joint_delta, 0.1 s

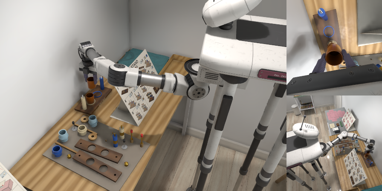R joints -21 100 101 69 76 84 51, 856 -137 181, -1 0 -100, -99 11 1, 49. Torso joints 685. Base. Camera 217 1004 1126, 20 -74 -64, -96 -28 1

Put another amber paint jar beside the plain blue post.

R567474515445515484481495
